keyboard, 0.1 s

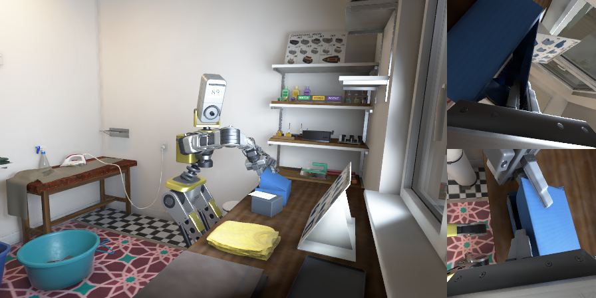R 229 401 1576, 40 86 31, 90 -30 -33, 0. L 296 388 1613, 8 20 -98, 37 -91 -16, 9. Base. Camera 507, 0 16 99, 100 -3 0

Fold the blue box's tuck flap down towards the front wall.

R> a5 w2 L> a1 f4 w1 l2 x8
